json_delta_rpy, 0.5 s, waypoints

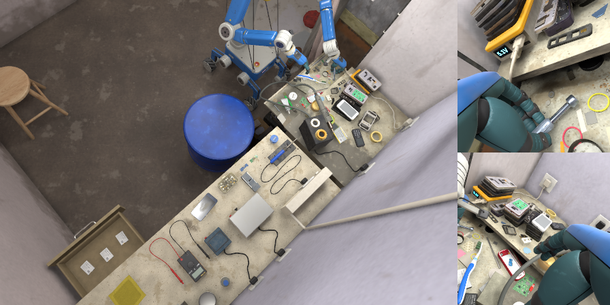R 477 -220 276, 8 19 -98, 98 15 11, 96, tips 15 -12 123, 21 106 124, 4 106 125. L 614 48 87, 0 0 -100, -83 -56 1, 12, tips 15 -32 125, 21 -61 125, 4 -59 125. Base. Camera 832 -1260 1840, -16 25 -96, 70 71 6

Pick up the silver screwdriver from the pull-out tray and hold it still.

{"right": {"position": {"x": 0.2, "y": 0.0, "z": -0.2}}, "left": {"position": {"x": -0.1, "y": 0.0, "z": -0.8}, "rotation": {"roll": 0.4, "pitch": 0.0, "yaw": -0.4}, "grip": 0.00, "thumb": {"thumb_x": 1.0, "thumb_y": -16.5, "thumb_z": -4.8}, "index": {"index_x": -0.9, "index_y": 11.0, "index_z": -3.5}, "middle": {"middle_x": 0.0, "middle_y": 6.2, "middle_z": -2.0}}}
